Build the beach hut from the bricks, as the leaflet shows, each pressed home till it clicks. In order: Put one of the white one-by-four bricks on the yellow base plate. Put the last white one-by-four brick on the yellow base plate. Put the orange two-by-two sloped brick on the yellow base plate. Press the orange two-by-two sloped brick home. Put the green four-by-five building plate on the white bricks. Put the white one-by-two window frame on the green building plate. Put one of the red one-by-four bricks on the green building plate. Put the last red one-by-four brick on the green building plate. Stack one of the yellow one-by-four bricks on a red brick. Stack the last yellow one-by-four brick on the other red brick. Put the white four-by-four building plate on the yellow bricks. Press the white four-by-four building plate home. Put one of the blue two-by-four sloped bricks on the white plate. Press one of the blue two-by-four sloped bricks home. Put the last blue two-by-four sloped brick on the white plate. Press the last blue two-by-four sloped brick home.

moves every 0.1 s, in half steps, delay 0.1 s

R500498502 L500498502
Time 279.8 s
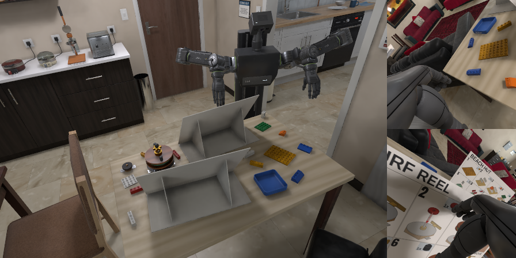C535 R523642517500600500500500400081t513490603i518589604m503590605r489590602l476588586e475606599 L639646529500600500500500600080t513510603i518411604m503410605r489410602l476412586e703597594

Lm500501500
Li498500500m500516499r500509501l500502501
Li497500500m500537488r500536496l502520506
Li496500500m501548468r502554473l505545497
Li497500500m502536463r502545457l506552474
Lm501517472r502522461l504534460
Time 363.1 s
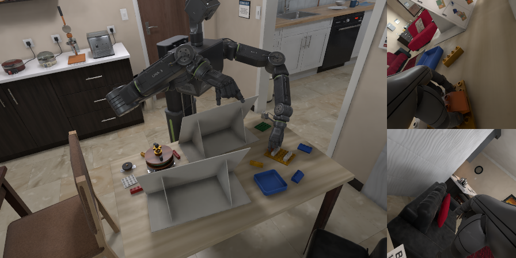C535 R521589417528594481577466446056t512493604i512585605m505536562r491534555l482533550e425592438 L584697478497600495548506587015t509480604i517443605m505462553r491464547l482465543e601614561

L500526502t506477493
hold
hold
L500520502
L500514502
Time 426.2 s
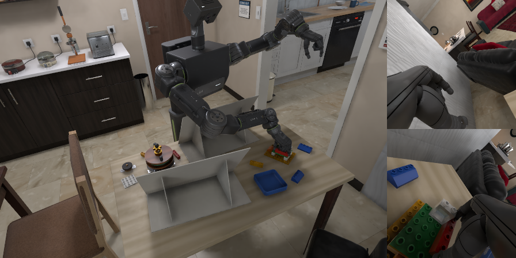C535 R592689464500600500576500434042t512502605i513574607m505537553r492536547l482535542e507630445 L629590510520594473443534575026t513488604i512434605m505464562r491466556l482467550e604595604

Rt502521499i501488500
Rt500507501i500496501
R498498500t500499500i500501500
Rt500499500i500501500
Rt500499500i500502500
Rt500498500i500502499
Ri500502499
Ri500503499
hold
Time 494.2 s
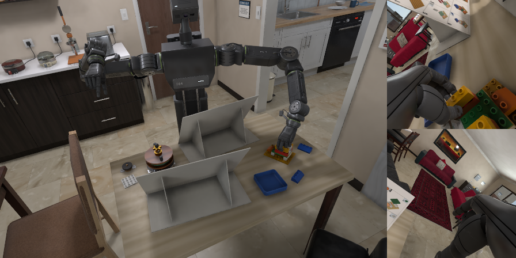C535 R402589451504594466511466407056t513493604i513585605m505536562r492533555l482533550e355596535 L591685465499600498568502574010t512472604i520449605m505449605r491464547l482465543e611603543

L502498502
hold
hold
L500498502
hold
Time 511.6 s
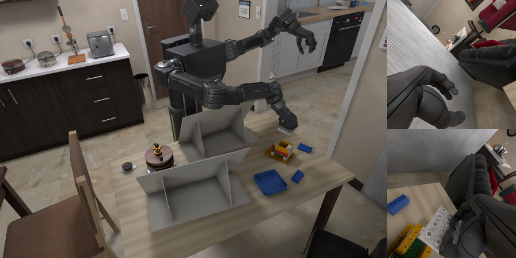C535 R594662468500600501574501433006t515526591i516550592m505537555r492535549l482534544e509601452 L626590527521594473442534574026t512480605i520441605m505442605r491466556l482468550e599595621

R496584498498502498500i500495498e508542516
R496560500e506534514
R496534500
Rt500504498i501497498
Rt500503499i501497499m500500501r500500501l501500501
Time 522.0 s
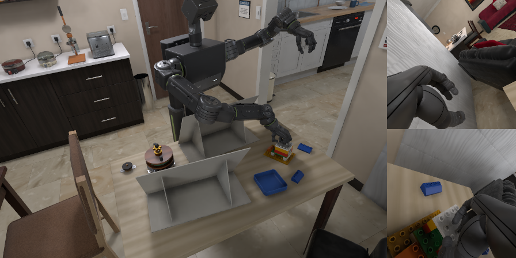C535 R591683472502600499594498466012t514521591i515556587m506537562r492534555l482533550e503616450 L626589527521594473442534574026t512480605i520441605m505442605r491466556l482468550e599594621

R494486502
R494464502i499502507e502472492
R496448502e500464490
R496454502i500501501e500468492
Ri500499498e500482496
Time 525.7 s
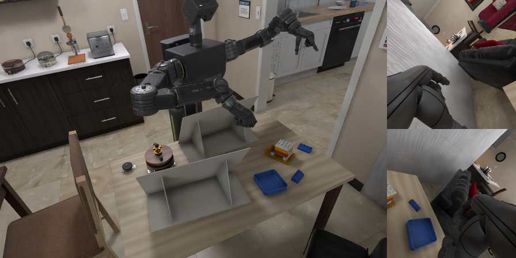C535 R540635444514599490581483444013t514522591i514557592m506537562r492534555l482533550e444590432 L626590527521594473442534574061t513511603i513411604m505463562r491466556l482468550e599595621

R398420445494514494500
R398420445494514494500
R398420445494516494500
R398420445494516494500
R398420445494516496500
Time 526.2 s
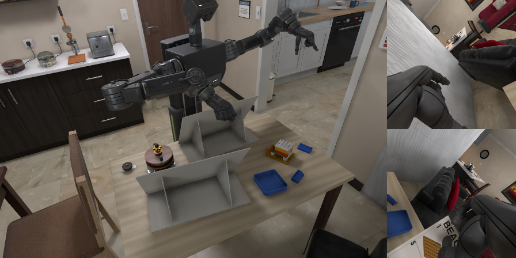C535 R518619433518597485574477437013t514522591i514557592m505537562r492534555l482533550e418588442 L626590527521594473442534574061t513511603i513411604m505463562r491466556l482468550e599595621

R398420445494516494500
R398420445494516494500
R398420445494514494500
R402424449494514494500
R408428453494514496500
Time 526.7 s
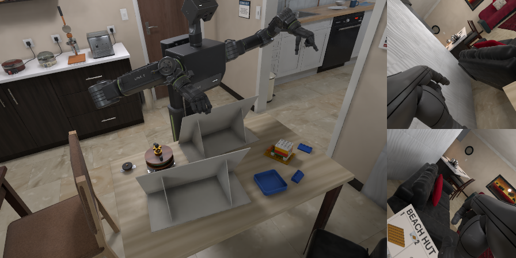C535 R497602421520596478565470430013t514522591i514557592m506537562r492534555l482533550e402592454 L626590527521594473442534574061t513511603i513411604m505463562r491466556l482468550e599595621

R426442461494512496500
R446456470496508498500 L498502500
R470476484 L498518492502500502500
R484488494498502500500 L500538482502498502500t500495502i500503501
L500566466506498504500t500492502
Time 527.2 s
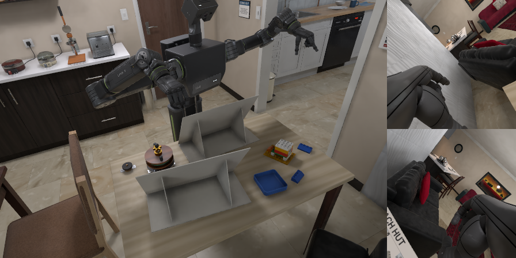C535 R482590412521594474559467426013t514522591i514557592m506537562r492534555l482533550e396595460 L626590527521594473442534574061t513511603i513411604m505463562r491466556l482468550e599595621

L502586456506496506500t500483503i500511503m500500498r500500498l501499499
L500602448508496508500t500499501i500502501m500501500r501500500l501500500
R500500502 L500610444508496508500m500500501r500500501
L500612442508496506500m500500501r500500501l500500501
L500614442508496506500
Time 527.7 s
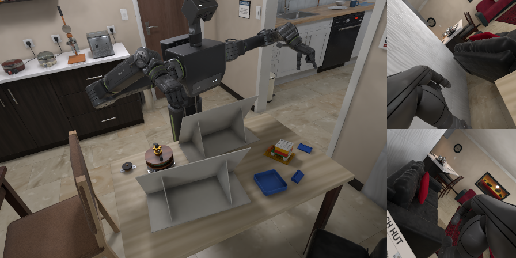C535 R481590412521594473559466426013t514521591i514557592m506537562r492534555l482533550e396595460 L626611516516597479438526574052t513504605i513416605m505464562r492466556l483467550e604594615

L500614442508496506500
L500614442508494508500
L499614440508494508500e535510426
L501614440508494508500e535512420
L501614440508496508500e531512416
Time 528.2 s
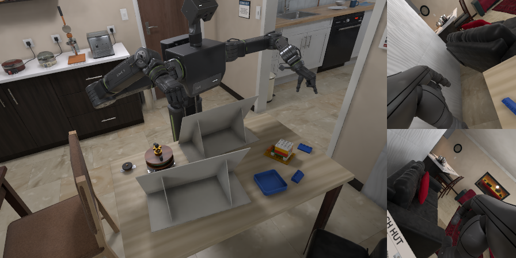C535 R481590412521594473559466426013t514522591i514557592m506537562r492534555l482533550e396595460 L626634504512598486435518573054t513506605i513415605m505463562r492466556l482467550e610595604

L502616442508496508500e525522414
L500614442508496506500
L502614442508496506500
L501614440508496508500
L501612440508494508500
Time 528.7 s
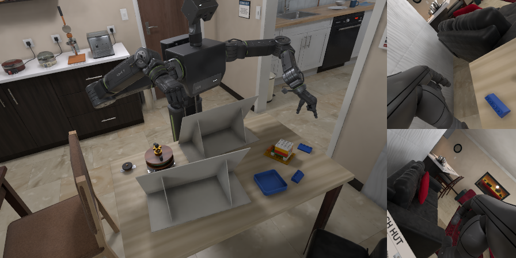C535 R481590412521594473559466426013t514522591i514557592m505537562r492534555l482533550e396594460 L626659491506600493432509572054t513506605i513415605m505463562r492466556l482467550e615600585

L502608444508494508500
L502600448506496506500e495540414
L500580458504496504500
L500558470502498502500
L500530484
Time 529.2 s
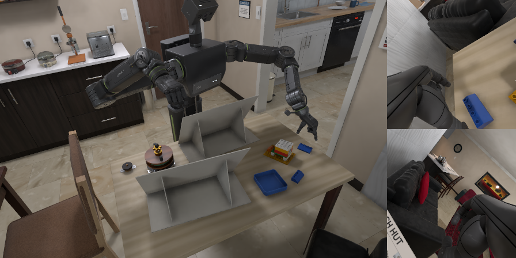C535 R481590412521594473559466426013t514522591i514557592m506537562r492534555l482533550e396595460 L626682479500600499429501571054t513506605i513415605m505463562r492466556l482467550e615609567

L502512494500500500500
hold
hold
hold
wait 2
R500498504
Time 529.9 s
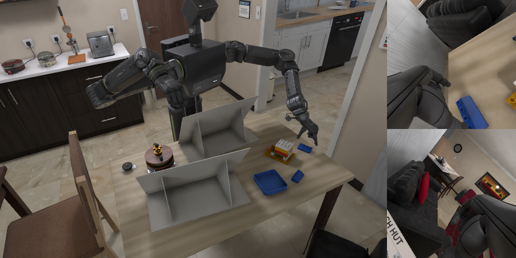C535 R481590412521594473559466426013t514522591i514557592m506537562r492534555l482533550e396595460 L626686477500600500429500570054t513506605i513415605m505463562r492466556l482467550e614611563

R502498506
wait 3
L498500502
hold
L498508502
L498520502
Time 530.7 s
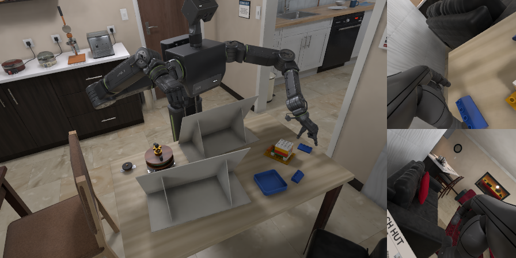C535 R482590412521594473559466426013t514522591i514557592m506537562r492534555l482533550e396595460 L626686477500600500429500570054t513506605i513415605m505463562r492466556l482467550e614612564

L498536504
L496550504
L498552504
L498548502
L498532502
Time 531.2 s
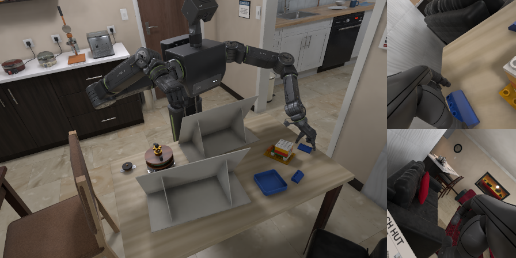C535 R482590412521594473559466426013t514521591i514557592m506537562r492534555l482533550e396595460 L626695477500600500429500570054t513506605i513415605m505463562r492466556l482467550e613616562

L500516502
hold
hold
Lt500495500i500505500
hold
hold
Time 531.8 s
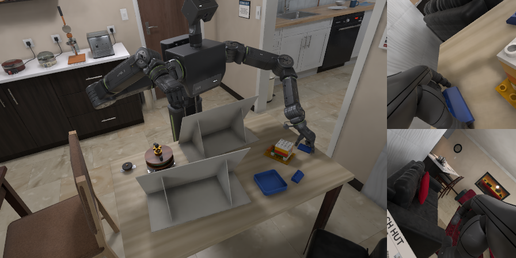C535 R482590412521594473559466426013t514521591i514557592m505537562r492534555l482533550e396595460 L626698478500600500429500570050t513504605i513418606m505463562r492466556l482467550e612618561

Lt500496500i500504500
Lt500496500i500505500
Lt500496500
Lt500496500i500504500
Li500504500
Lt500487500i500513500m500500498r500500498l500500498
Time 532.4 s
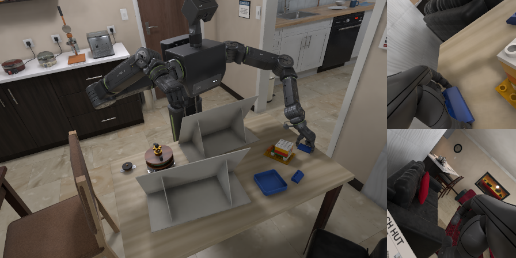C535 R482590412521594473559466426013t514521591i514557592m506537562r492534555l482533550e396595460 L626698477500600500429500570041t513498605i513424605m505463562r492466556l482467550e612618561

Lt500478499i501522498m500500497
Lt501475498i502525497r500500497l501500498
Lt501474498i502526497m500500497l501500498
Lt502474497m500500497r500500498
Lr500500498l500500498
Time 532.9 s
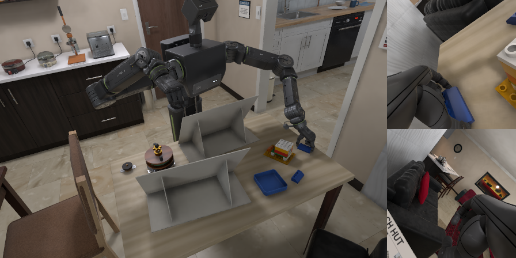C535 R482590412521594473559466426013t514522591i514557592m506537562r492534555l482533550e396595460 L626698477500600500429500570039t512497605i513427605m505463559r492466553l483467548e612618561

Lm500500497r500500498l500500498
hold
L498486502m500500498r500500498l500500498
L498466502m500500498r500500498
L486440496500498500500e508468504
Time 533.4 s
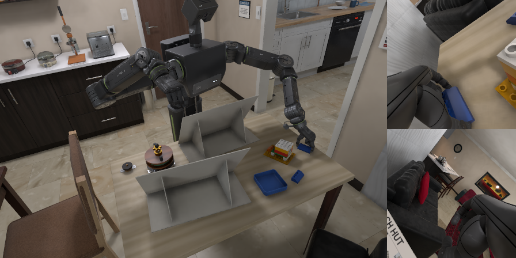C535 R482590412521594473559466426013t514522591i514557592m506537562r492534555l482533550e396595460 L626697477500600500429500570039t513496605i513426605m505463555r492466550l482467545e612617562

L464418488e508462498
L440404479502498500500t501474497m500499499r500499499l500499499e508456490
L424400471502498500500
L410408467502496500500
L398424461502496500500
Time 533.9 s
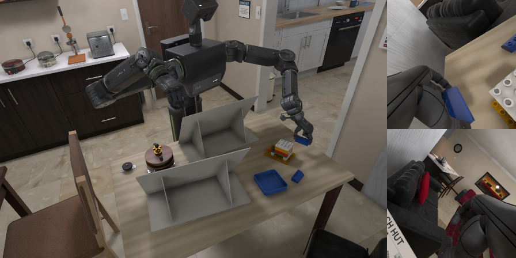C535 R482590413521594473559466426013t514522591i514557592m506537562r492534555l482533550e396595460 L617681474500600500428500569039t513496605i513426605m505463553r492466548l482466544e614611561

L390450459r499499499l500499499e485492432
L386476457502498500500e479490418
L404504465502498500500e477480418
L440526479e479482434
L474530492e488486462
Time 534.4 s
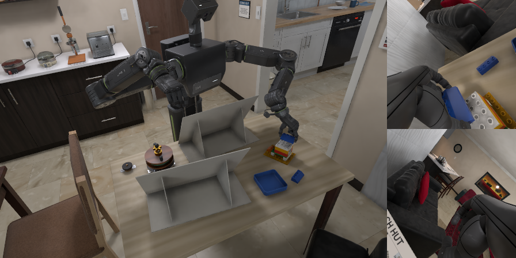C535 R482590412521594473559466426013t514522591i514557592m506537562r492534555l482533550e396595460 L595672466501600501426500567039t513496605i513426605m505462553r491465547l482465543e611607547

L494520502
hold
hold
hold
hold
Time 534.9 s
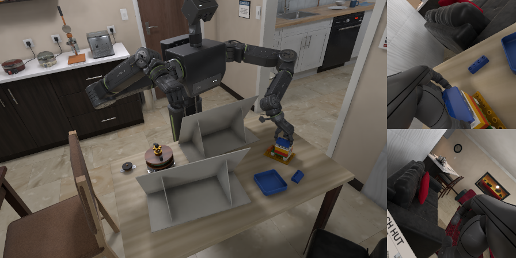C535 R482590413521594473559466426013t514522591i514557592m506537562r492534555l482533550e396595460 L592676465501600502426499567039t513496605i513426605m505462553r491465547l482465543e609605543

L500506502
L500510502
L498512504
L500508502
L500508502
